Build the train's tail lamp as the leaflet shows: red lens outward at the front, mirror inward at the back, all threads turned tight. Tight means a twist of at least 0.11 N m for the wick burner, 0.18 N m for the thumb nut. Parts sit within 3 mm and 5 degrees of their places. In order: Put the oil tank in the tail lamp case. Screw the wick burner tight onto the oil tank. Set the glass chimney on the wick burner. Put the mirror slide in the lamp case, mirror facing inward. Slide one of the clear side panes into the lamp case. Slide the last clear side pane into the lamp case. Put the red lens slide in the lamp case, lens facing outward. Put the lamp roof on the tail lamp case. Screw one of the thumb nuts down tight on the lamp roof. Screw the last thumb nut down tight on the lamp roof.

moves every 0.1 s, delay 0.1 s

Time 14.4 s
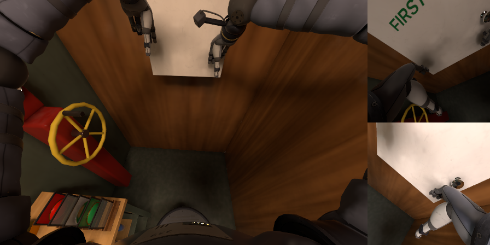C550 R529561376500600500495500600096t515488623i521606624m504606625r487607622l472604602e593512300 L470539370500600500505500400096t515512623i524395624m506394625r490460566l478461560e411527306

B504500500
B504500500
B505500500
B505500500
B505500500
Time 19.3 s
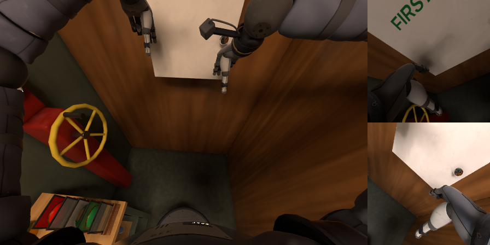C550 R531561351500600500495500600096t515488623i521606624m504606625r487607622l472604602e605509288 L470539370500600500505500400096t515512623i524395624m506394625r490460566l478461560e411527307

R497500500 B500500548
R497500500 L496500499 B500500556
B500500563
R499500500 B500500569
B500500574
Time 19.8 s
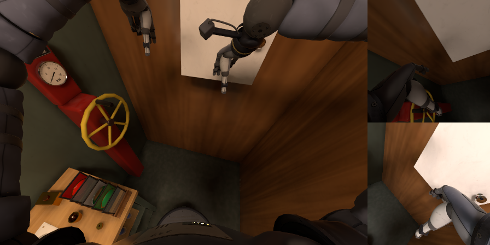C550 R531561351500600500495500600096t515488623i521606624m504606625r487607622l472604602e606509286 L470539370500600500505500400096t515512623i524395624m506394625r490460566l478461560e413527308

B500500578
R499499499 B500500580
B500500580
R499499499 B500500579
B500500576
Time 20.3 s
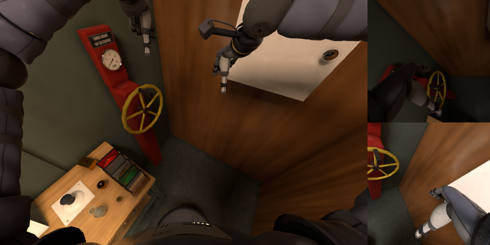C550 R531561351500600500495500600096t515488623i521606624m504606625r487607622l472604602e606509285 L470539370500600500505500400096t515512623i524395624m506394625r490460566l478461560e413527308

B500500571
B500500565
B500500558
B500500550
B500500540
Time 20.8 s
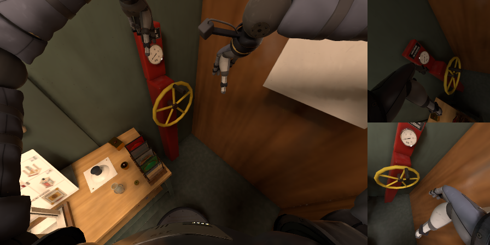C550 R531561351500600500495500600096t515488623i521606624m504606625r487607622l472604602e606509287 L470539370500600500505500400096t515512623i524395624m506394625r490460566l478461560e412527307

R502500499 B500500530
L502500500 B500500519
L503500500
R503500500
L503499500
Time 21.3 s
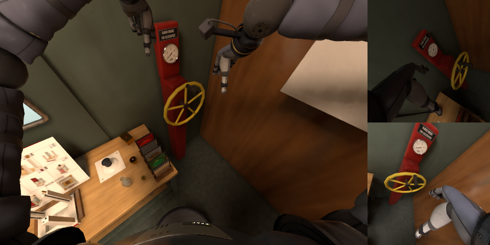C550 R531561351500600500495500600096t515488623i521606624m504606625r487607622l472604602e605509289 L470539370500600500505500400096t515512623i524395624m506394625r490460566l478461560e411527306

hold
hold
hold
R511500491 L489513500500502500500t500497501i500506501m500503500
R525500482 L480526500500505501500t500489501i500515501m500512500
